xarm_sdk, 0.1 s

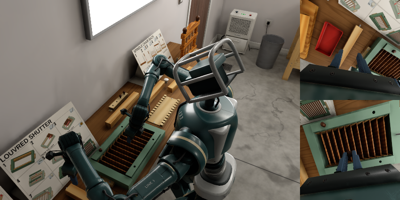R 356 93 127, 26 -1 -96, -1 -100 1, 15. L 410 414 185, 1 0 -100, 27 -96 0, 43. Base. Camera -104 829 1075, 34 -70 -63, -89 -46 3
right.set_servo_cartesian([356.1, 92.5, 127.2, 179.7, -15.3, -0.3])
right.set_gripper_position(120)
left.set_servo_cartesian([410.0, 413.7, 185.4, -179.9, -0.4, 15.5])
left.set_gripper_position(331)
base.move(0.0, 0.0, 0.0)

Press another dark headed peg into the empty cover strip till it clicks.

right.set_servo_cartesian([321.7, 132.4, 126.1, 179.9, -15.2, -0.3])
right.set_gripper_position(4)
base.move(-0.2, 0.0, 0.0)
